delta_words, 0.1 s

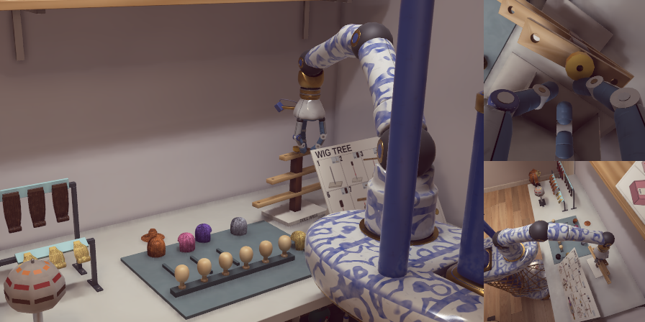R 199 524 1788, 0 100 0, 73 0 68, 19, tips 0 -16 147, 19 8 148, -14 8 147. Base. Camera 747, 0 30 95, 100 -1 0

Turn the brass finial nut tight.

R right 1 up 4 near 1 close 1t500501500i499498499m500499500 B500500500
